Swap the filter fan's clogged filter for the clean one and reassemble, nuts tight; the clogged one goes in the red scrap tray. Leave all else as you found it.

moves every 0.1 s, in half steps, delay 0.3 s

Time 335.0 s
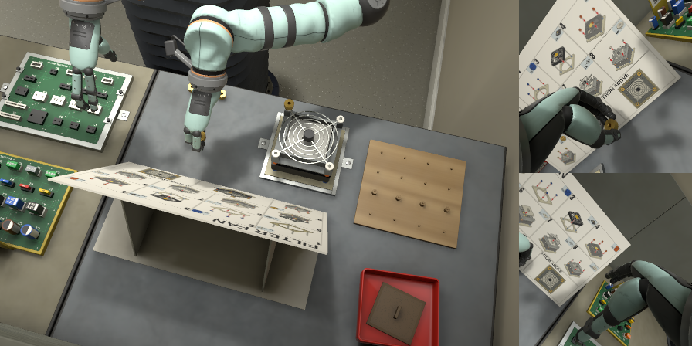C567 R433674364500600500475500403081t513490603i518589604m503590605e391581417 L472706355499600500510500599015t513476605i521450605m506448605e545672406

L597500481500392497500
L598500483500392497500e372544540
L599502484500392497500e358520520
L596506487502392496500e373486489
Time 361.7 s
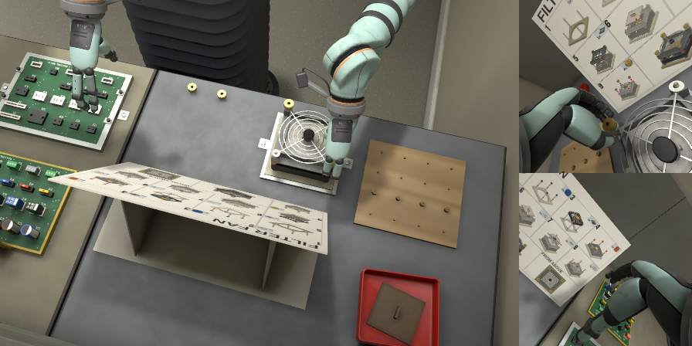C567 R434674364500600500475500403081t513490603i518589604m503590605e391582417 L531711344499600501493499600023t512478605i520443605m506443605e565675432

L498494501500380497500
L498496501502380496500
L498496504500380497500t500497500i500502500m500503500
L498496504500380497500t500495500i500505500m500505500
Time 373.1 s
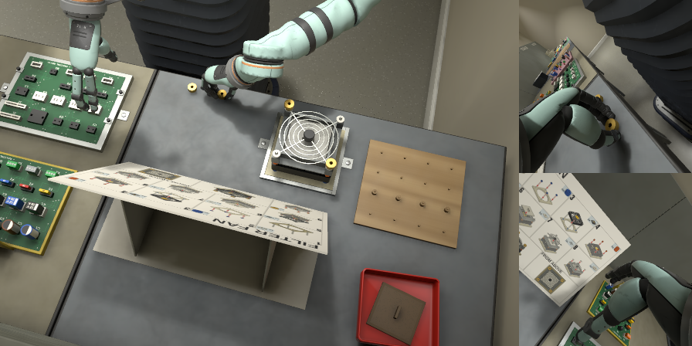C567 R434674364500600500475500403081t513490603i518589604m503590605e391582417 L478731394499600500596500473015t513477605i520449606m506449606e556682431

Li500502499
Lt500495499
hold
hold
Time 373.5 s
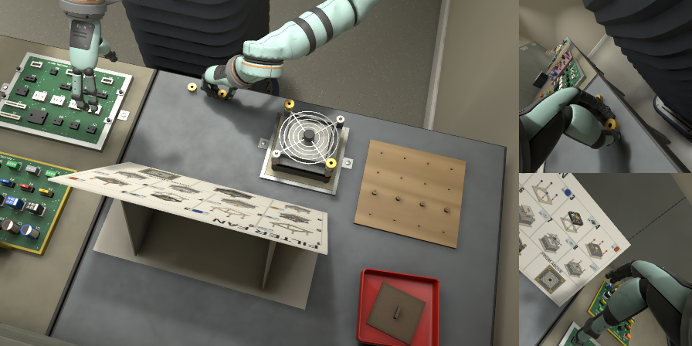C567 R434674364500600500475500403081t513490603i518589604m503590605e391582417 L478731394500600500596500473015t513476605i520449605m505450605e556682431

hold
hold
L498498501
hold
hold
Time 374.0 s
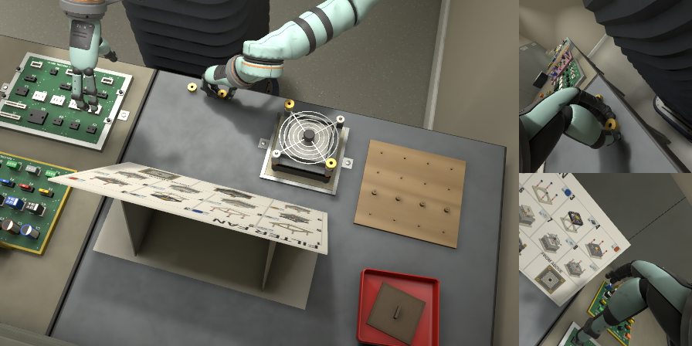C567 R434674364500600500475500403081t513490603i518589604m503590605e391582417 L478731394500600500596500473015t513476605i521449605m505450605e556682431

L498468501500490500500
L498436501500474500500e518490506
L498416501500442500500e523494525
L501408502502410499500e518504543
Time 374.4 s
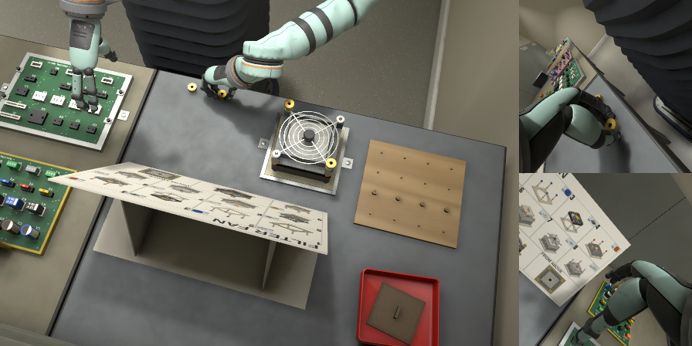C567 R434674364500600500475500403081t513490603i518589604m503590605e391582417 L478731394500600500596500473015t513476605i521449605m505450605e556682431

L506414492500398500500e502514546
L515430477498396501500e482526541
L528456456500394500500e463534534
L540478435500392500500e447540527
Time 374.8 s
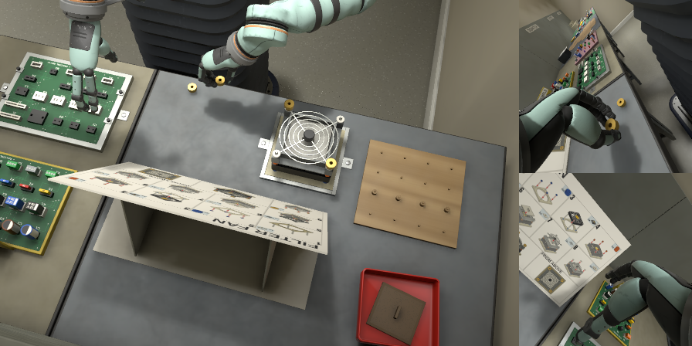C567 R434674364500600500475500403081t513490603i518589604m503590605e391582417 L478715394500600500599500515015t513476605i521449605m505450605e560681436

L548490423499392498500e430542517
L552498419499394498500e414542504
L554500418497394497500
L552500419497394497500
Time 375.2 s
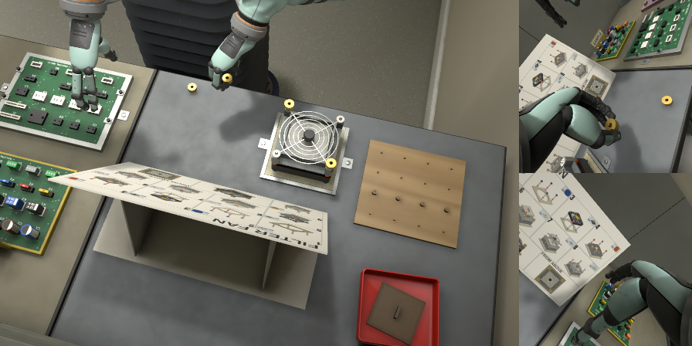C567 R434674364500600500475500403081t513490603i518589604m503590605e391582417 L484705384499600501559500581015t513476605i521449605m505450605e553688443

L551500421500394497500e404508450
L551500423500396497500e428490430
L544498431497410497500e432486434
L534498448497430497500e436488449
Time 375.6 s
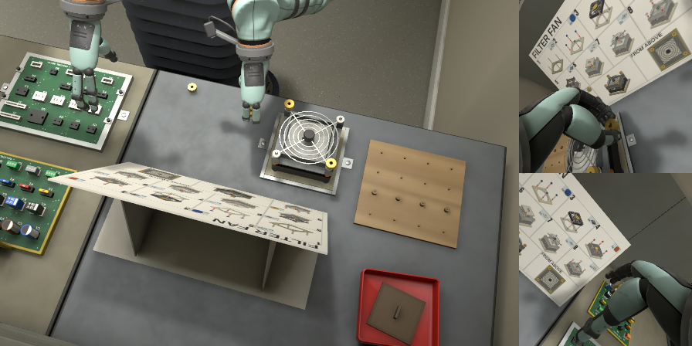C567 R434674364500600500475500403081t513490603i518589604m503590605e391582417 L496705366499600500483499598015t513476605i521449605m505450605e532696441

L518498475499462498500
L505498496500488497500
L500496503
L500496503499500498500
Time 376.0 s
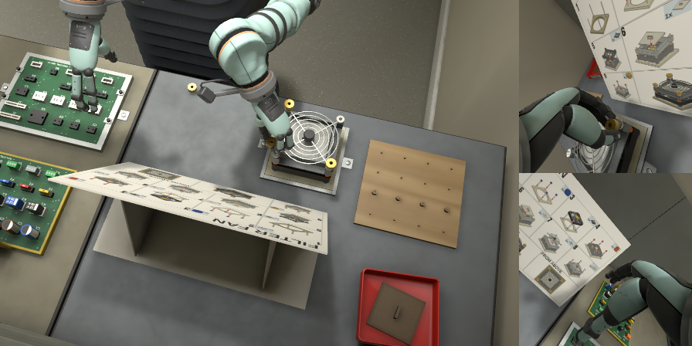C567 R434674364500600500475500403081t513490603i518589604m503590605e391582417 L505706351499600501425499567015t513476605i521449605m505450605e517694428

hold
L501506502
L504514502497500500500
L503512503
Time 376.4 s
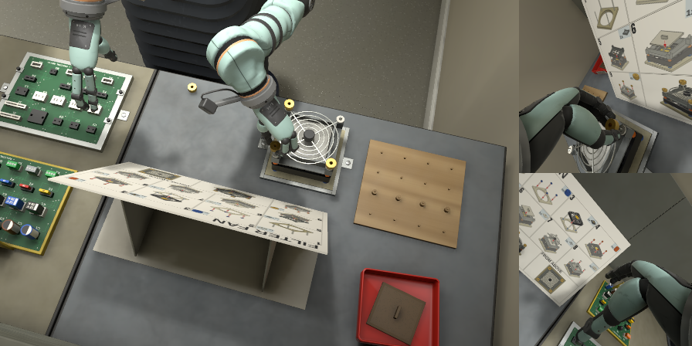C567 R434674364500600500475500403081t513490603i518589604m503590605e391581417 L506706350500600501422500562015t513476605i521449605m505450605e515693427

L501506504
L501502504
L501502502
hold
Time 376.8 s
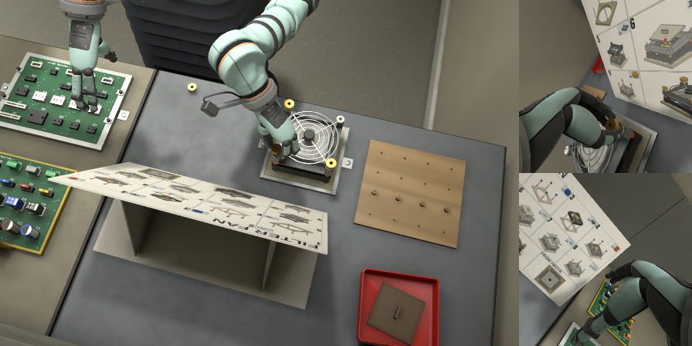C567 R434674364500600500475500403081t513490603i518589604m503590605e391582417 L507709350500600499422501562015t513476605i521449605m505450605e517694428

L497498500
L497496503
hold
L500498503
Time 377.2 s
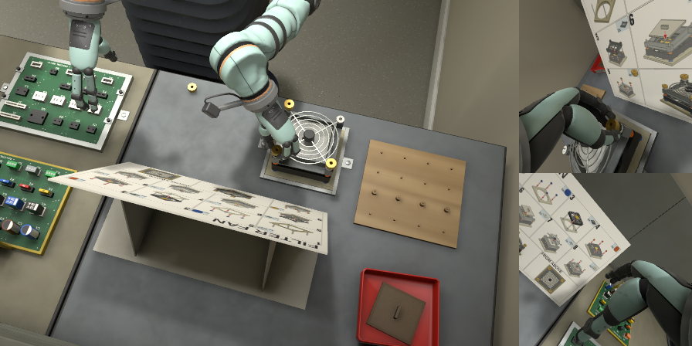C567 R433674364500600500475500403081t513490603i518589604m503590605e391582417 L507710350500600499422501562014t513477605i521449605m505451605e518694428

hold
L500500503
hold
hold
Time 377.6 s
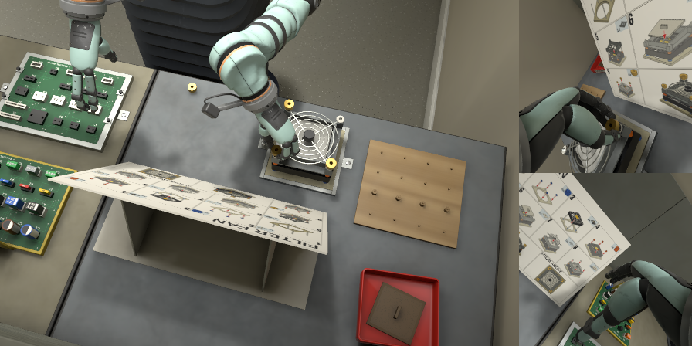C567 R434674364500600500475500403081t513490603i518589604m503590605e391582417 L507710350500600499422501562014t512476605i521449605m505451605e518694429

L500500500500550500500t501493498i499504499m501502500
L500500500500598500500t501491498m501503500e651476506
L500498503500616500500t501489497i499504499
L501500504501618502500
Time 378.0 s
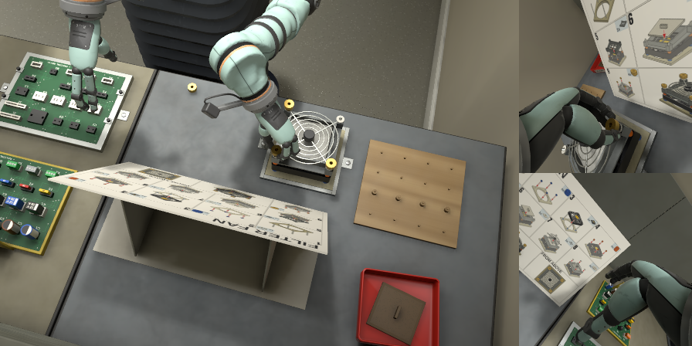C567 R433674364500600500475500403081t513490603i518589604m503590605e391582417 L507710350500600499425501567014t512476605i521449605m505450605e518694429

L500500503501618502500
L498500504501620502500t500491497i498506498m499504498
L498500504501620502500e573422475
L500500503501618502500
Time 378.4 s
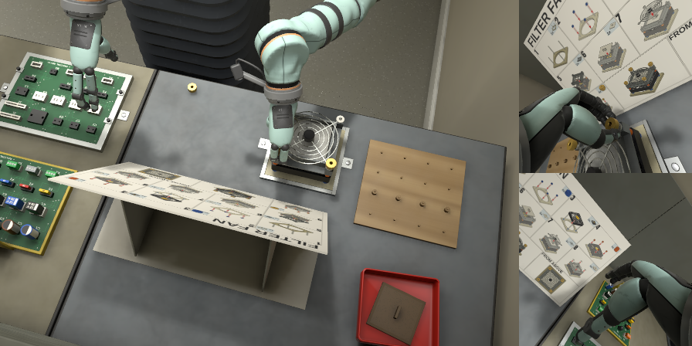C567 R434674364500600500475500403081t513490603i518589604m503590605e391582417 L507710350500600499502500600013t513475604i521449606m506450606e551685429

L503498503501616502500e510454453
L503498503501618502500
L501500502501618502500t499493498
L501498502501618502500
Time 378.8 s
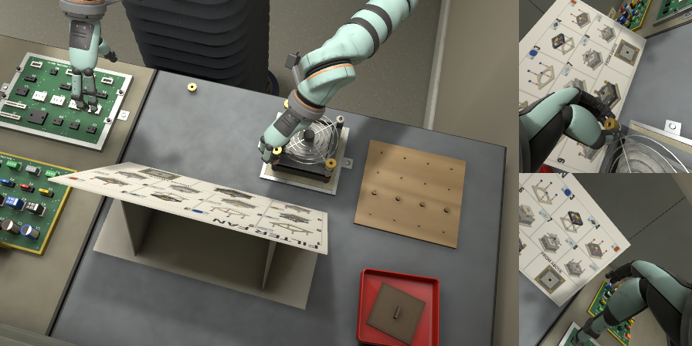C567 R433674364500600500475500403081t513490603i518589604m503590605e391582417 L507711350501600500579499561013t513474604i520448606m505450605e567668424

L503498503500620500500
L503498503500620500500
L501498502500618500500
L501498502499618498500
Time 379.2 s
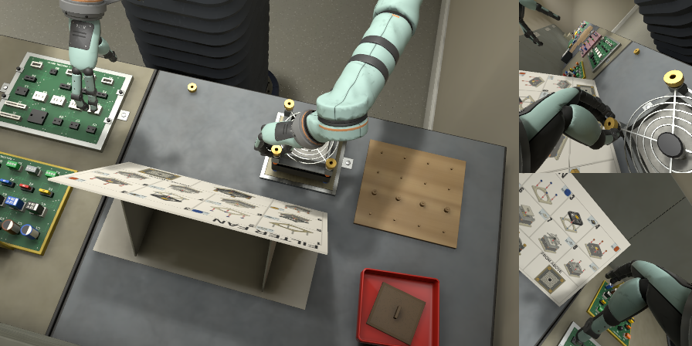C567 R433674364500600500475500403081t513490603i518589604m503590605e391581417 L507711350499600501594501466013t512474604i520448606m505449606e557661405

L503498503499620498500
L501498502499620498500e436466455
L500498500499618498500e454456460
L501498502499616498500t501494499i500504499m500504499e471454469
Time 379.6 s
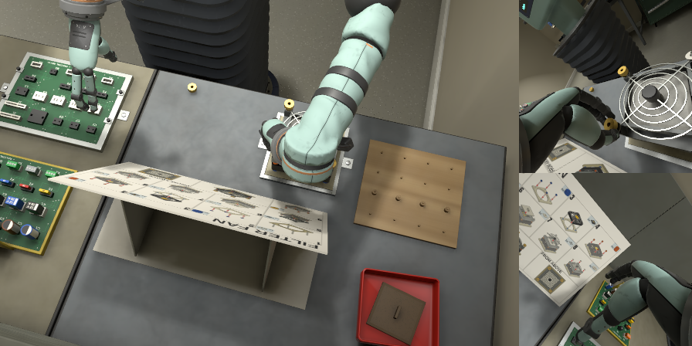C567 R433674364500600500475500403081t513490603i518589604m503590605e391581417 L507711350499600500542501409013t512474604i520449605m505449606e545657394

L501498502500616497500t500498500i500501500m500501500
L501498502500600497500t500501500i500499500m500499500
L501498502499518498500i500498500m500498500
L501498502498430501500t500501500i500498500m500498500
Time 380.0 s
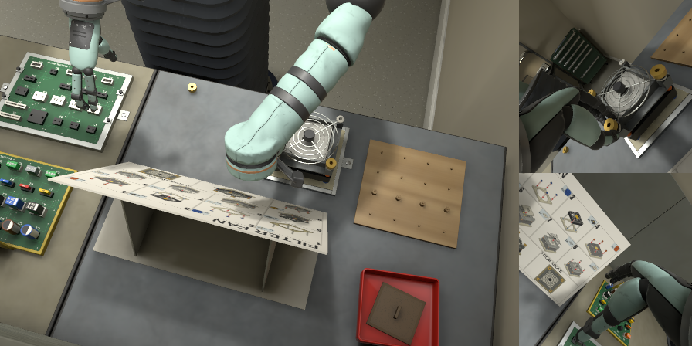C567 R433674364500600500475500403081t513490603i518589604m503590605e391581417 L507711350500600500456500410014t511475604i520449605m505449606e536648386

L498498501500390500500t500502500i500497500m500497500
L498496501500382500500
L498494504498382501500t500501500
L497494505498382501500t500499500
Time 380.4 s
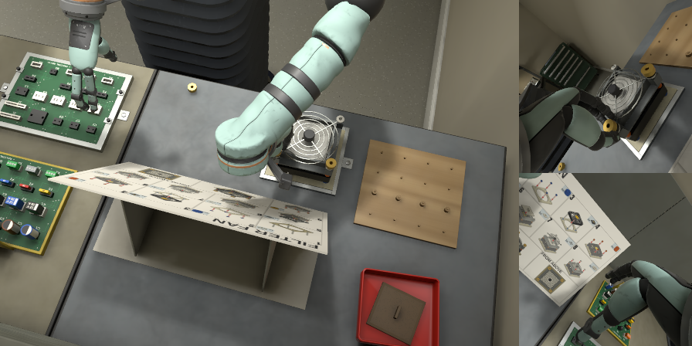C567 R434674364500600500475500403081t513490603i518589604m503590605e391581417 L507711350500600500461500408018t511477604i520447605m505447606e535647385

L498494504500382500500t500498500
L497494503501382502500t501499500i500498500m500498500e580500545
L497496503500380503500
L498496501498382501500t501501500
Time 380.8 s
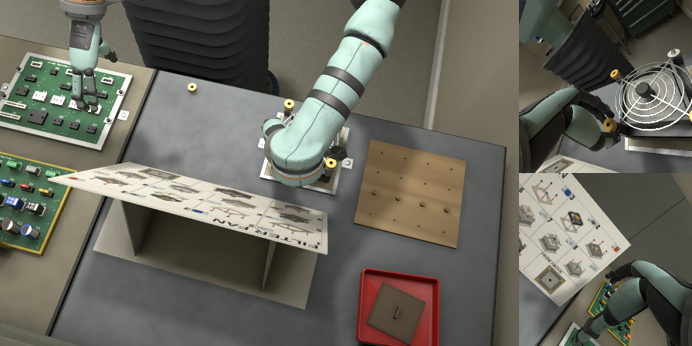C567 R434674364500600500475500403081t513490603i518589604m503590605e391581417 L507711350501600500547500412020t511478604i520445605m505445606e544646389

L498494501498382501500t501501500e577474558
L497494503497384503500m501500499
L498496504498398501500
L497494503498412501500
